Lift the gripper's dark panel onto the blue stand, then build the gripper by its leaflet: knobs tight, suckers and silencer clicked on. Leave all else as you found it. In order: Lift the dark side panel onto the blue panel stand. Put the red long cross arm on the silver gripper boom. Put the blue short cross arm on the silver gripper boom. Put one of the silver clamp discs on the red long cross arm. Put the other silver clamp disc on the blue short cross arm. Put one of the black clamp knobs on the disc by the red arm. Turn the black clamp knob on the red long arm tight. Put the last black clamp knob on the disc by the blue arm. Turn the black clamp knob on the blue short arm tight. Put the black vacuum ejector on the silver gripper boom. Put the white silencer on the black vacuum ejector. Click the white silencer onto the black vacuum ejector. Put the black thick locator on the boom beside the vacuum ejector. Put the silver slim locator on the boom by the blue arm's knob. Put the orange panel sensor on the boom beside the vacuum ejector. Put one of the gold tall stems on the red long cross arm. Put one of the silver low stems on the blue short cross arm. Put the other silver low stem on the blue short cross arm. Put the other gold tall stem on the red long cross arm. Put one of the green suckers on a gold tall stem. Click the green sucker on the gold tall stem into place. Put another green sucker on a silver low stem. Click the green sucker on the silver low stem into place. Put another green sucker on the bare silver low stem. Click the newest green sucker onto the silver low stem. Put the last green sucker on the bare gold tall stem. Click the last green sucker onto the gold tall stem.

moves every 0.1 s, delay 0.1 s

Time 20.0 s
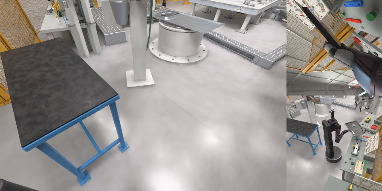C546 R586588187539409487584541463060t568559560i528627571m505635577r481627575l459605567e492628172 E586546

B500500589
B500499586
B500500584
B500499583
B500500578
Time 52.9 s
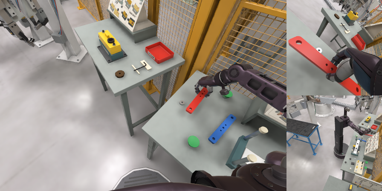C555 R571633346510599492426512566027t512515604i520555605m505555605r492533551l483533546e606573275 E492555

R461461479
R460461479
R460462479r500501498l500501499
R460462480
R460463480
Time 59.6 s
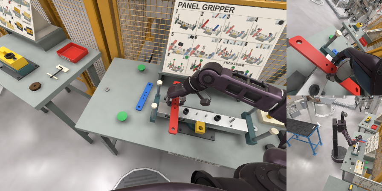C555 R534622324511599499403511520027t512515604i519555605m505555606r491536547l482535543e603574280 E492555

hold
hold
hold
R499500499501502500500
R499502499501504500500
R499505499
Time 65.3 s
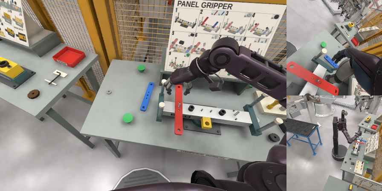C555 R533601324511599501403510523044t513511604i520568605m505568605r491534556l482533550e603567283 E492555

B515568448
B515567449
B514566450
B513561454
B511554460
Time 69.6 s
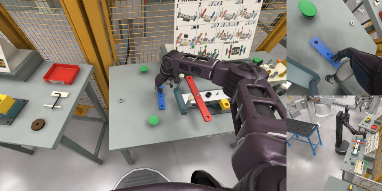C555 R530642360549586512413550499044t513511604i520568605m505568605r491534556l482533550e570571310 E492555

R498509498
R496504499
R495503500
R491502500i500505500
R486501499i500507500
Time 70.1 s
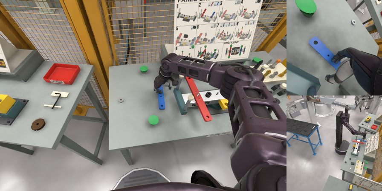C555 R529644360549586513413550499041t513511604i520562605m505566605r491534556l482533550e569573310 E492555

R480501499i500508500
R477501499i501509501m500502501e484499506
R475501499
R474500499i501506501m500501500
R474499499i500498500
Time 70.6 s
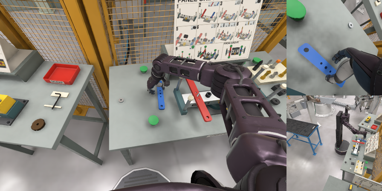C555 R519645359549586513413550499046t513511604i520571606m505568606r491534556l482533550e562573312 E492555

R474499499i500496500
R476499499
R478499499
R481499499
R485500499
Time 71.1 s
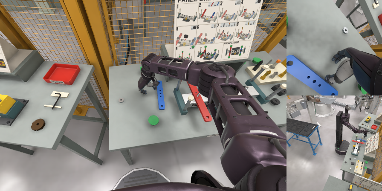C555 R508645359549586513413550499045t513511604i520568606m505568605r491534556l482533550e553574314 E492555

hold
R496499499
R499499499
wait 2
Rt498491501i498495501m498496501
Ri499496501m497495501
Rt499491500i500492499m498492498
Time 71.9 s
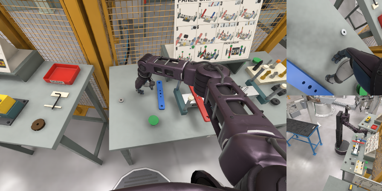C555 R505645359549586513413550499046t512509605i520567606m505567605r491534556l482533550e550575314 E492555

Rt499494499i501492499m500492498
Ri500492499m501493498
Ri500492498m501493497
Ri499493498m500493497
Ri499493498m500493497
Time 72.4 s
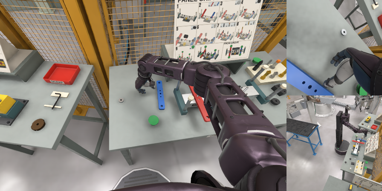C555 R505645359549586513413550499044t510498604i520555605m504556603r491534556l482533550e550575314 E492555

Ri499493497m500493496
Ri499493497m500493496
Ri499493497m500494496
Ri499493497m500494496
Ri499493496m500494496
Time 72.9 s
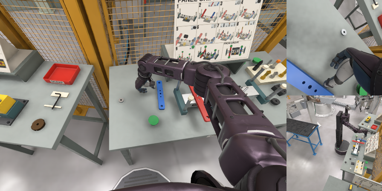C555 R505645359549586513413550499033t510498604i518544601m504545597r491534556l482533550e550575314 E492555

R501499501501504501500i499494496m501494495
R504499504503511503500i499494496m501495495
R507498507505517504500i500494495m501495495
R508498508506519505500i500494495m501495495
R509498507506519506500i501495495m501495495
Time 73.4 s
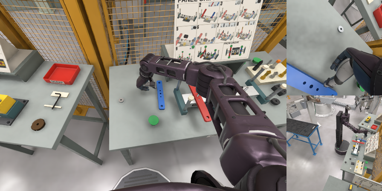C555 R507645361548587510413547512024t510498604i517533594m505536590r491534556l482533550e553575314 E492555

R510499506506519506500i500496496m500496495e517497497
R513500506506519505500i500497497m500496495e517499496
R516500505506519505500i500498497m500496494e519500495
R519501503506519505500i499499497m500496494
R523502501507519505500m500497494
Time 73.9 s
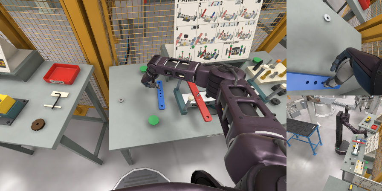C555 R512645364542591504418536544018t510498604i517527588m505529582r491534556l482533550e560575312 E492555

R526503500507519505500i499499498m500497494
R527503499506519506500i500499498m500498495
R522503499504515505500i500499498m500499496
R511501499502508502500i500500498m500500497
R502500499501502500500i500500498m500500497
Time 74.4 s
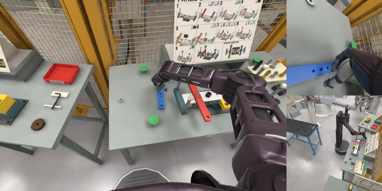C555 R524646365534594501433523571015t510498604i516526584m505525573r491534556l482533550e572576307 E492555

Ri500500498
Ri500500498m500501498
Rt500499500i500500498m500501498
Ri500500498m500501498e499491504
Rt500499500i500499497m500501497e498483507
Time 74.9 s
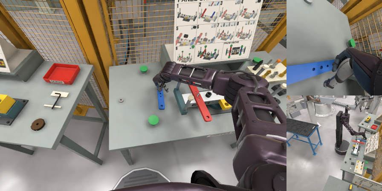C555 R525646365534594501435523572015t510498604i516526581m505526569r491534556l482533550e573576307 E492555

Rt500501500e496479509
Ri500500498m500501498e496479508
Ri500500498m500501498e494480508
Rt500499500i500500498m500501498e494482507
Ri500500498m500501498
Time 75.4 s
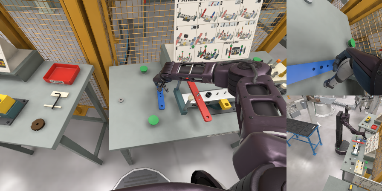C555 R525647365534594501434523572016t510498604i516525577m505527566r491534556l482533550e571568310 E492555

Rt500499500i500500498m500501498
Rt500501500i500500498m500501498
Ri500500498m500501498
Ri500500498m500501498
Rt500498500i500500498
R500501500503503501500t500499500i500500498
R501504500507506502500i500500498
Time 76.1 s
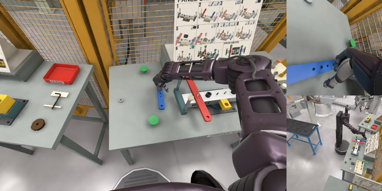C555 R525647365534594501435523572018t510497604i516525572m505530561r491534556l482533550e570565312 E492555

R502505500510508503500t500501500i500501498
R501505500511509504500i500501498
R500507500509507503500i500501498
R498510500505504502500t500498500i500500498
R495508500t500498500i500500498
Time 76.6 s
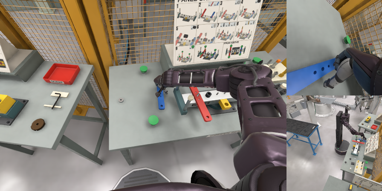C555 R526650366530595511444508582017t510498604i516526569m505530561r491534556l482533550e573570309 E492555

R490503500t500499500i500500498
R485500499501500500500t500501500i500501498
R482499499t500502500i500501498
R479500499t499500500i500501498e485501506
R475499499t497495498i500501498
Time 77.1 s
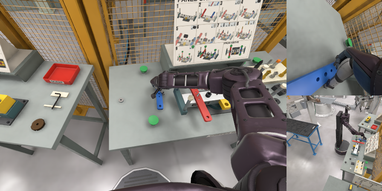C555 R521651366529595512444507583019t509496604i516527566m505530561r491534556l482533550e569573310 E492555

R474499499t498495499i500501498
R473499500i500501498
R474500499i500501498
R474500499t501501500i500501498
R476499499i500501498
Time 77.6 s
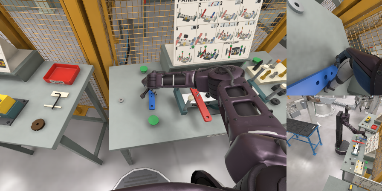C555 R508652366529595512444507583026t505490603i516529562m505530561r491534556l482533550e560575312 E492555

R479499500
R489494500t501501500
R498487499t501500500
R507475499e513481503
R509468498
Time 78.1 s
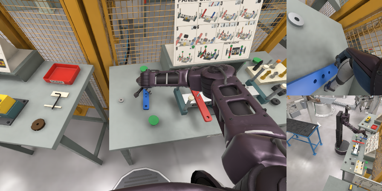C555 R502648366529595512444507583025t506492602i516529561m505530561r491534556l482533550e555575314 E492555

R506473499
R502486499
hold
R499500499
hold
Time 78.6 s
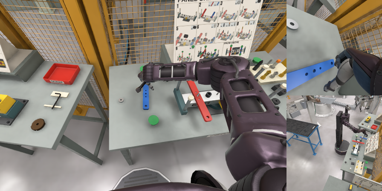C555 R504640366529595512444507583025t507491602i516529561m505530561r491534556l482533550e560568314 E492555

hold
Rt503508502i500500508m499501510
Rt505503502i501514534m499526538
Rt505498501i503540544m500554543
Ri503558531
Rt502496499i502542511
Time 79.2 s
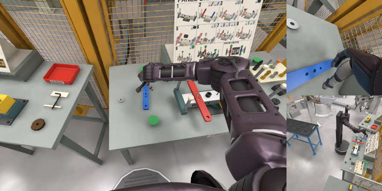C555 R504640366529595512444507583053t512493604i518554603m504564604r491534556l482533550e560568314 E492555

Ri501523497m501516499
hold
Rt500499500
Ri500504499
hold
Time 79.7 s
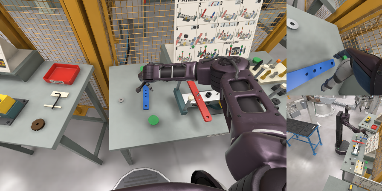C555 R504640366529595512444507583081t513490603i520585606m505589605r491534556l482533550e560568314 E492555

hold
R499493497498494502500t500504501i500497500m500494500
R500488495496488504500t500511501i500488500m500487500
R500488494495484505500t500513501i500489500m500487500
R500494494494482505500t500512500i500492499m500487500
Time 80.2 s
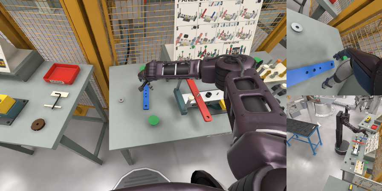C555 R504638365525596511436508576070t513497605i520579606m505581605r491534556l482533550e562566314 E492555

R499499493493482505500t500511500i500492500m500495501
R500500494492482505500t500506500i500495500m500495500
R500500494492482504500t500504500i500496500m500496500
R500500495493482504500t500502500i500501500m500498500
R499501494493482503500t500509500i500497500m500496500r500500498l500500499
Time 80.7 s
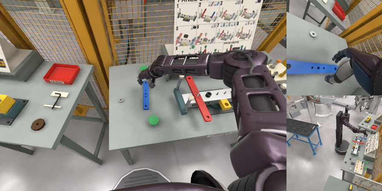C555 R504637362515599505415510552048t513509605i520570605m505570605r491534556l482533550e566563313 E492555

R499502494492482503500t500503500i500498500m500498500r500500499l500499500
R498502494491482502500t500509499i500494499m500495499r500500498l500500499
R498502494491482502500t500496500i501500500m500501500r500500501l500500501
R498503493491482501500i500501500
R498506493492482501500
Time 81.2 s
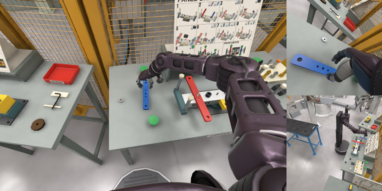C555 R504638360510599495403511523040t513514604i520567605m505567605r491534555l482533550e564567313 E492555

R498512495493484500500i500501500
R498517496494487500500
R499514497
R499506498499497500500
R500500499
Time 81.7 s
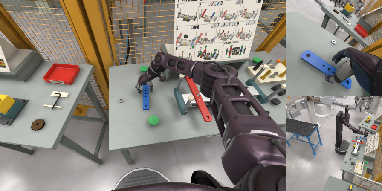C555 R504644358512599487401512502046t513510605i520569605m505569605r491534556l482533550e555575314 E492555

hold
hold
R499512499501500499500t500505500i500495500m500495500e494504500
R499522499501499499500e488510499
R499519498t500505500i500495500m500495500
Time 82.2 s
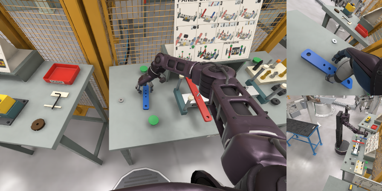C555 R503647358512599488401512501041t513512605i520566605m505566605r491534556l482533550e554575314 E492555

R499508499t500505500i500495500m500495500
Ri500495500m500497501
Rt500499500i500495500m500497501
Ri500495500m500497501
Ri500495500m500497501
Ri499500500m500497501
